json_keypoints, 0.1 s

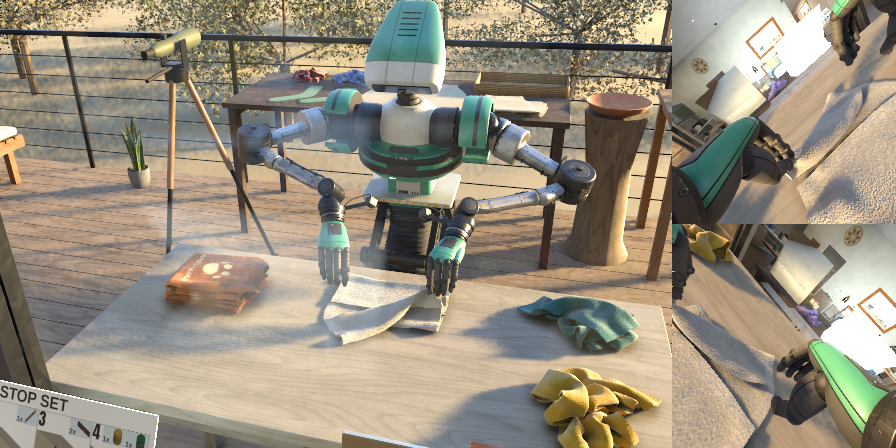R 574 -49 907, 20 4 -98, 90 38 20, 37, tips 13 20 123, 23 72 127, 4 71 125, -13 72 122, -27 74 109. L 530 176 881, 35 -7 -93, -92 18 -36, 0, tips 14 -39 124, 22 -51 126, 3 -48 126, -12 -47 122, -27 -49 109. Base. Camera 1860 401 1733, -84 -30 -45, -32 95 -4
{"right": {"points": [549.8, -53.7, 1024.4, 548.5, -59.9, 901.3, 599.9, -38.2, 912.8], "thumb": [12.9, 19.7, 122.6], "index": [23.1, 72.0, 127.4], "middle": [3.9, 71.5, 125.4], "ring": [-12.6, 71.7, 122.0], "little": [-27.1, 73.8, 108.9]}, "left": {"points": [488.7, 184.9, 993.1, 521.3, 178.2, 877.4, 539.6, 174.7, 884.5], "thumb": [14.3, -38.8, 123.9], "index": [22.1, -51.4, 126.0], "middle": [2.5, -48.4, 125.6], "ring": [-12.1, -46.7, 121.9], "little": [-27.3, -48.8, 108.9]}, "base": [0.0, 0.0, 0.000]}

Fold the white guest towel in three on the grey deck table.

{"right": {"points": [586.8, -44.0, 1024.2, 579.1, -52.8, 901.5, 627.6, -25.1, 909.4], "thumb": [13.6, 20.5, 123.4], "index": [21.7, 72.4, 126.2], "middle": [3.9, 71.6, 125.4], "ring": [-12.6, 72.0, 122.0], "little": [-27.1, 74.0, 108.8]}, "left": {"thumb": [20.6, -76.7, 102.9], "index": [17.9, -26.1, 112.6], "middle": [5.5, -36.1, 118.4], "little": [-27.3, -48.7, 108.9]}}
